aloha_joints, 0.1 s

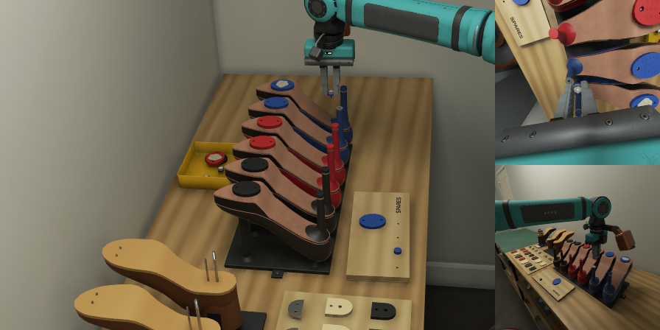R joints 18 4 85 0 91 65, 667 -196 236, 0 0 -100, 99 13 0, 14. Base. Camera 216 1468 1174, 32 -77 -55, -94 -33 -8
[0.312, 0.071, 1.486, 0.000, 1.582, 1.129, 0.12, 0.000, 0.000, 0.000]

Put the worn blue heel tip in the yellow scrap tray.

[0.254, 0.192, 1.306, 0.001, 1.640, 1.186, 0.00, 0.000, 0.000, 0.000]
